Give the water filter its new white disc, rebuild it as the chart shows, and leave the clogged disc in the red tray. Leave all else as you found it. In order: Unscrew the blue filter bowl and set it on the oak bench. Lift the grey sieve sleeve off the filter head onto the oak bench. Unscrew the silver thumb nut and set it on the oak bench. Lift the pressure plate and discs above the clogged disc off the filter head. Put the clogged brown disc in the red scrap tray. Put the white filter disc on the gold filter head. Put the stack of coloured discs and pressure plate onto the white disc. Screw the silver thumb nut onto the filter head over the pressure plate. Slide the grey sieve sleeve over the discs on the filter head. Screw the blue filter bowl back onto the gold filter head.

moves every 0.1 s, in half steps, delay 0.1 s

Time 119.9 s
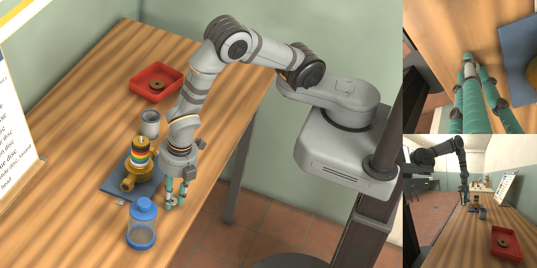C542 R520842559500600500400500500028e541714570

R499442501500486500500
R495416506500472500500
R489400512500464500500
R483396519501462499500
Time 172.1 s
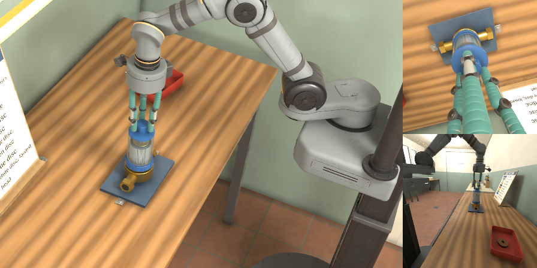C542 R495796583499600500509500400037e548696581

R501502501501410499500
R501500501500388500500
R501500501500382500500
R500500500500382500500
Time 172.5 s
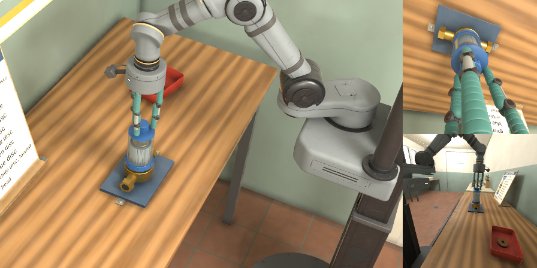C542 R495796583500600500569500428046e548696583

R500500500500380500500
R500500500499380499500
R500500500499380499500
R500500500497382500500
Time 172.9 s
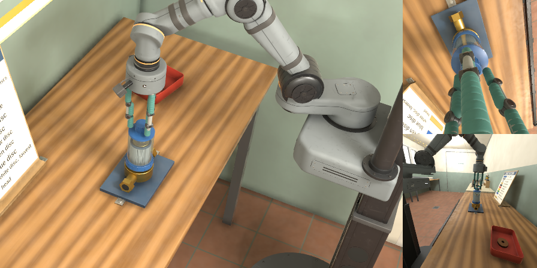C542 R495796583500600500600500509046e548695585

R500500500499380501500
R500500500500380500500
R500500500500380500500
R500500500499382499500
